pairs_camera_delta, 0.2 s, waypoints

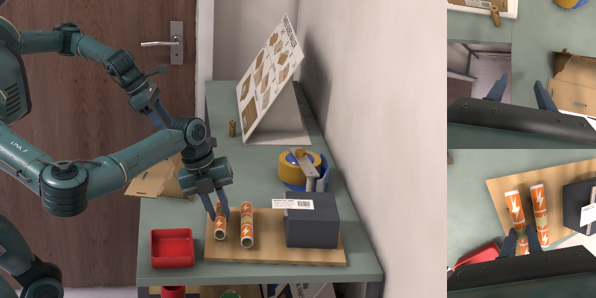R -8 140 1615, 32 85 42, 95 -27 -16, 21. L -156 -65 2006, 56 78 29, -13 43 -89, 55. Base. Camera 904, 3 -89 -45

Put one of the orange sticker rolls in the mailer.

R: position x=-10 y=-33 z=-12 rotation rx=-0.1 ry=+0.6 rz=-0.2 grip=-5 | L: position x=+0 y=+0 z=+0
